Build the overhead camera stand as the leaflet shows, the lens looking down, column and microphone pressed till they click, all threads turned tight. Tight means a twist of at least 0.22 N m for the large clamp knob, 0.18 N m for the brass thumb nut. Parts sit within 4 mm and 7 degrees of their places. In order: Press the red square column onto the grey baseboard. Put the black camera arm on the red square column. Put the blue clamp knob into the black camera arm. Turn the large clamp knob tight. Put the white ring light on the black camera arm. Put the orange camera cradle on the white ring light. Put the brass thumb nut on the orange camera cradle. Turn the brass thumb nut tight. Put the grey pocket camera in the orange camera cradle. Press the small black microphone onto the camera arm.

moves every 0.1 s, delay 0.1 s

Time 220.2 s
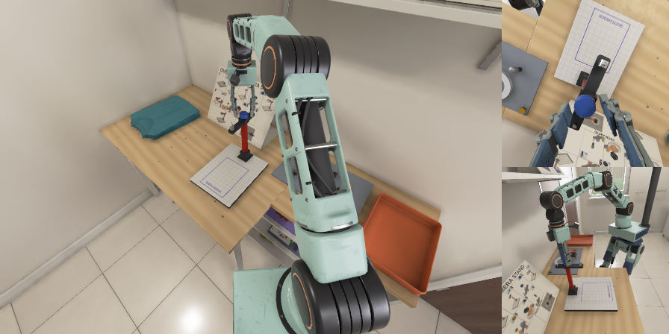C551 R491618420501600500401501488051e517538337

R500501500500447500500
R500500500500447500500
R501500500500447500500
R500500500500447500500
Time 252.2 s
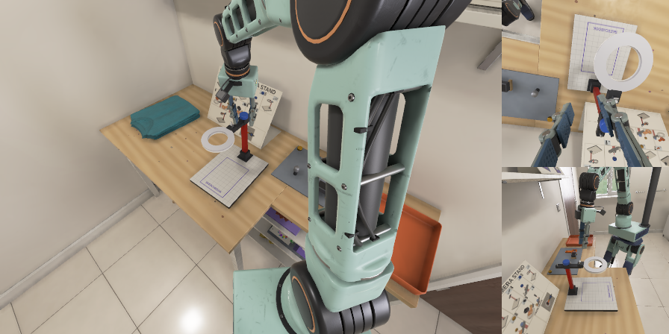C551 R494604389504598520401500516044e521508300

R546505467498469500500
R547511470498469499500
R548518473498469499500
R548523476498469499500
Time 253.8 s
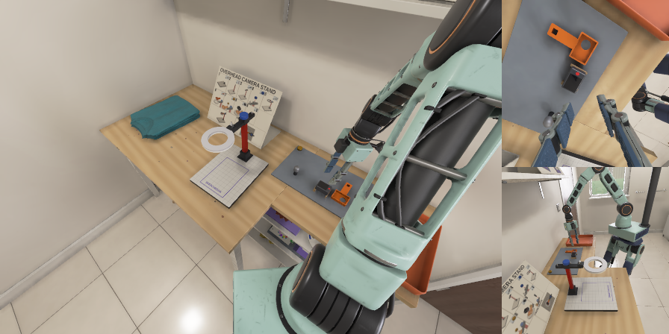C551 R576650366486599498515500401044e560517309

R547531514501469498500
R548529515501470498500
R543524516502473498500
R538520516502476499500
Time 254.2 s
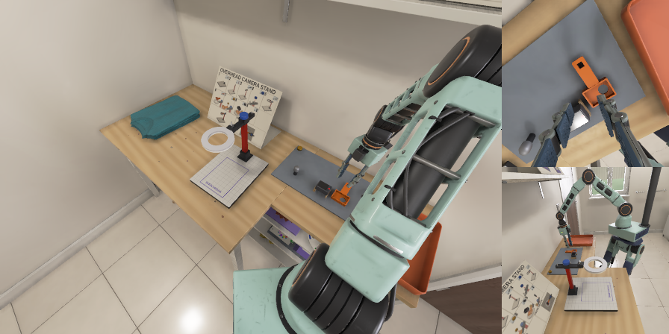C551 R597663372490599493557500418044e575532318

R524518512501484499500e519524506
R511516506501492499500e514516501
R503509502e506507499
Re501501499
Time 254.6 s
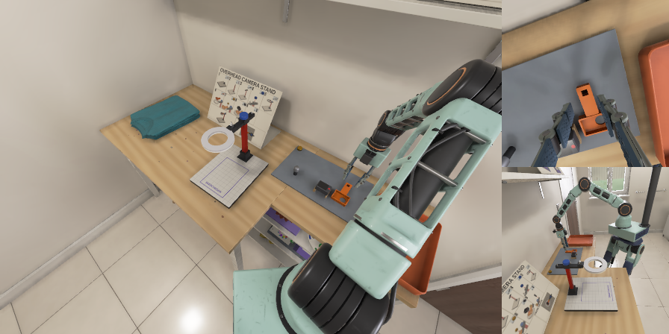C551 R606671376491599492573501431044e584543321

R499499501
hold
hold
hold
R501511500500497499500
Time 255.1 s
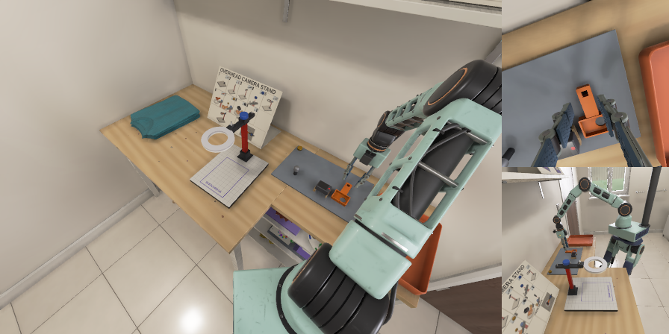C551 R606671376492599492573500431044e585543320

R502522500500495499500e508514504
R501525500500496499500e512517502
R501520500
R500511500
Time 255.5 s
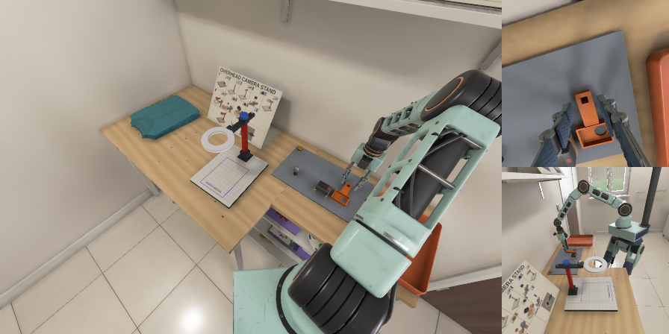C551 R606678376494599492576499435044e587548321

R500503500
hold
R500500500500500500460
R500500500500500500460
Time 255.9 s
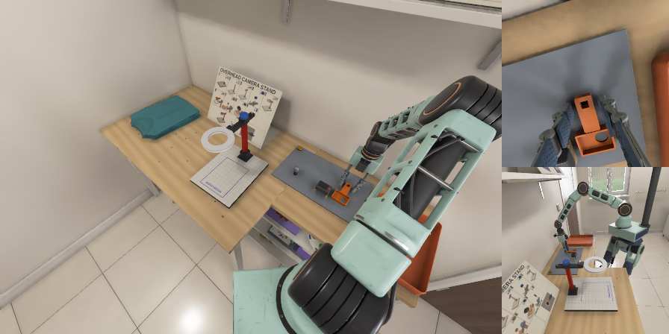C551 R606681376494599492576499435044e588550322

R500500500500500500460
R500500500500500500468
hold
hold
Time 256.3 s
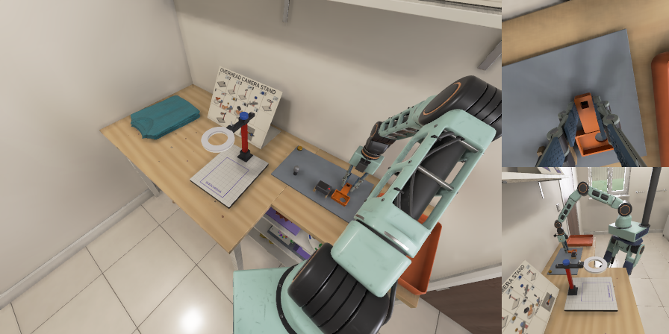C551 R606681376494599492576499435027e588550322

hold
hold
R500487499
R499472498
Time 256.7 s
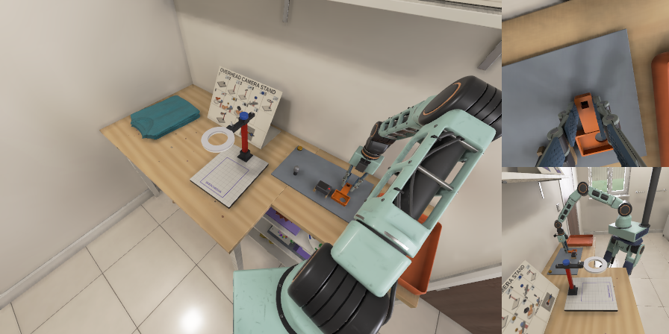C551 R606681376494599492576499435027e588550322

R493459494
R486454491
R478453491
R471455493
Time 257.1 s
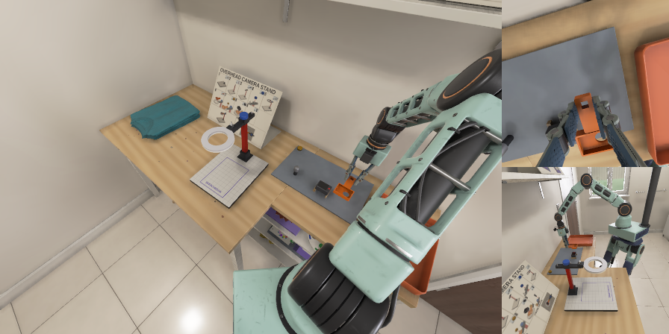C551 R602663373494600493576500435027e584538316

R464459496
R460463499499499501500
R457467501
R454470503
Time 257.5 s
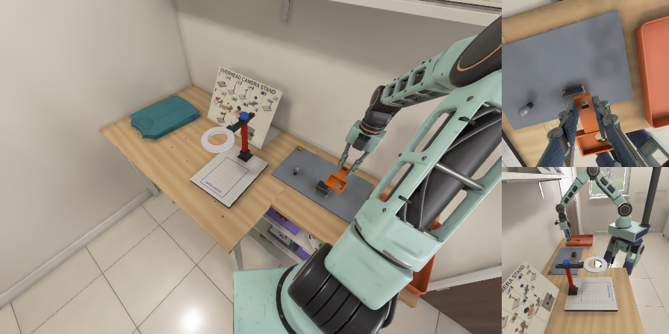C551 R586645372494600493577500436027e573524309

R452473506
R451475508
R451477510
R451480510
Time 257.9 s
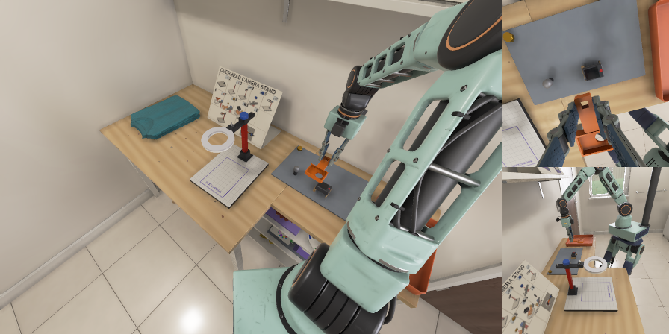C551 R565633374495600492577499436027e562516306

R450481512500499500500
R450482514
R450484515
R449484515
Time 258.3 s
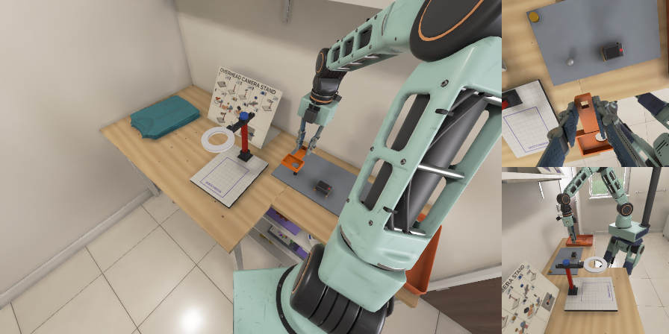C551 R544625379495600492577499437027e553513307

R449485516
R450486517
R450487518500499501500
R450487519
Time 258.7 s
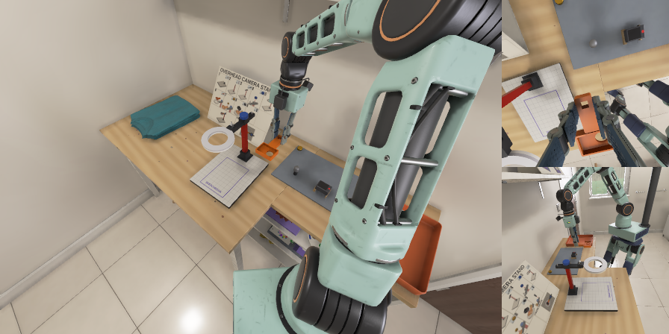C551 R521619386495600492577499437027e546515312

R451488519
R450488520
R450489521
R451490522
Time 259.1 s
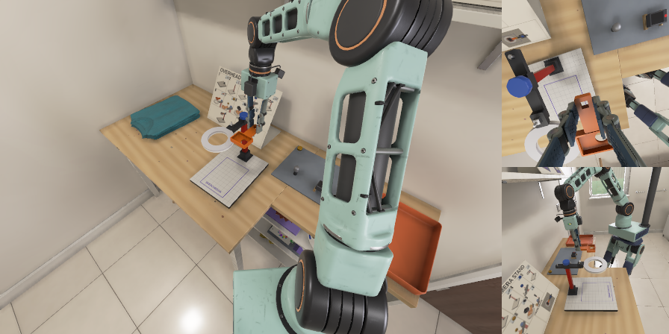C551 R499613395495600492578499437027e538520321

R455491521
R461493519
R474500514
R485507508
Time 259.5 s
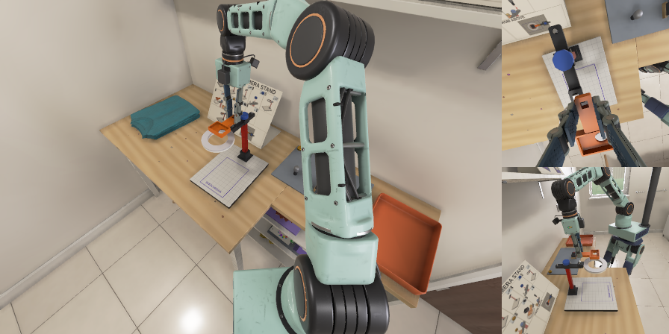C551 R481610403495600492578499437027e527529331

R494506503
R499502501500499500500
hold
R500500500500500500500
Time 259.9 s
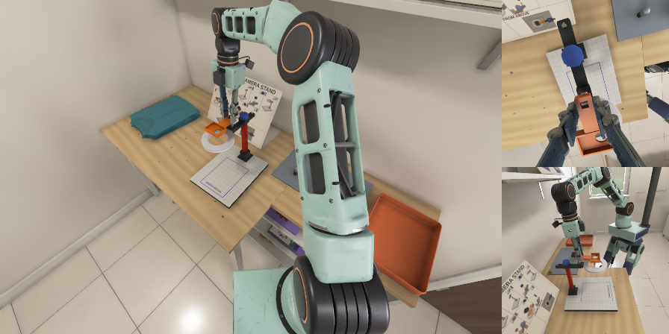C551 R478612404495600492578499438027e524532333

R500501500
R501508500
R503514501500500501500
R502515501
R501512500
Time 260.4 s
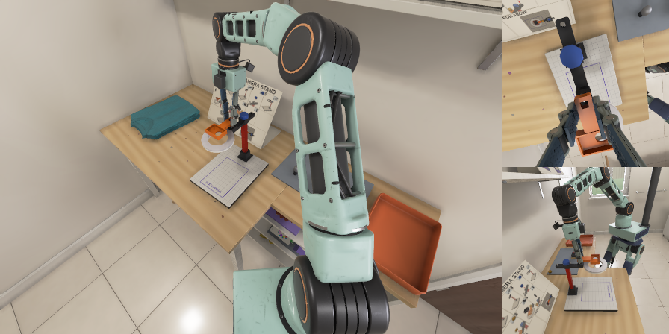C551 R479615405494600492578500438027e525532334

R499511500
R500509500
R500505500
hold
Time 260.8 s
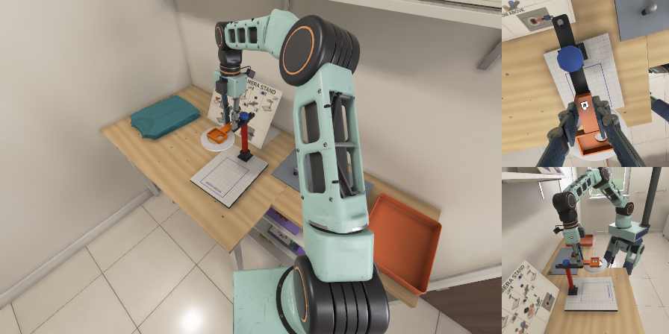C551 R479619405494600492578500438027e525533334

hold
R500502500
R500501500500500500513
R500500500
hold
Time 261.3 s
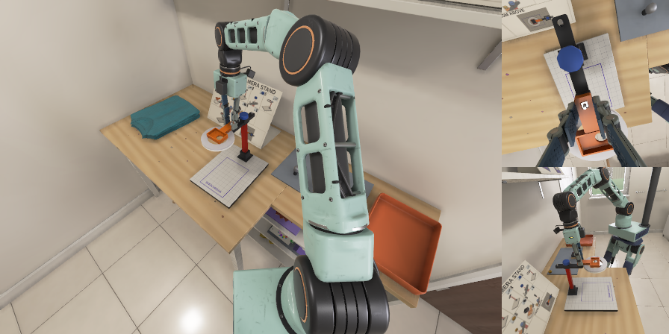C551 R479619405494600492578500438029e525533334

hold
R500498500
R501489499500501500500
R502480496500503500503
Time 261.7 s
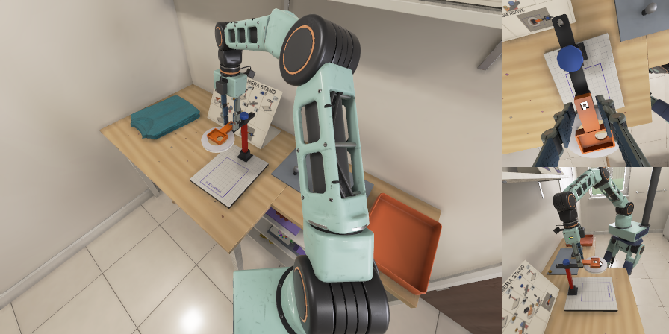C551 R479619405494600492578500438040e525533334

R507476488500505500500
R513478480500507500500
R522484476501509499500
R528493475500510499500
